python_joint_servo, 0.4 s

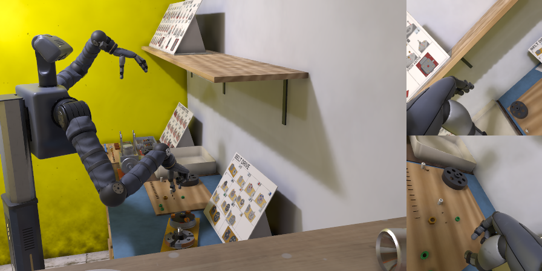R joints 4 41 -12 117 37 -69 10, 480 -269 901, 1 0 -100, 96 30 1, 13, tips 15 27 124, 15 66 125, 7 43 74, -10 40 66, -21 40 59. L joints 110 36 -60 113 80 -92 48, 470 71 1373, 25 -5 -97, -85 46 -24, 96, tips 15 12 123, 21 -106 124, 4 -106 125, -13 -107 122, -28 -104 102. Torso joints 770. Camera -460 -1789 1609, 56 79 -26, 81 -58 -1
right.servo_j([0.075, 0.723, -0.212, 2.040, 0.644, -1.210, 0.180])
right.gripper.move(0.013)
right.move_thumb(0.015, 0.027, 0.124)
right.move_index(0.015, 0.066, 0.125)
right.move_middle(0.007, 0.043, 0.074)
right.move_ring(-0.010, 0.040, 0.066)
right.move_little(-0.021, 0.040, 0.059)
left.servo_j([1.923, 0.637, -1.044, 1.969, 1.397, -1.604, 0.837])
left.gripper.move(0.096)
left.move_thumb(0.015, 0.012, 0.123)
left.move_index(0.021, -0.106, 0.124)
left.move_middle(0.004, -0.106, 0.125)
left.move_ring(-0.013, -0.107, 0.122)
left.move_little(-0.028, -0.104, 0.102)
torso.move(0.770)

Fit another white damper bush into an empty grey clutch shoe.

right.servo_j([0.291, 0.477, -0.435, 1.923, 0.405, -1.317, 0.284])
right.move_index(0.014, 0.066, 0.126)
right.move_ring(-0.010, 0.040, 0.065)
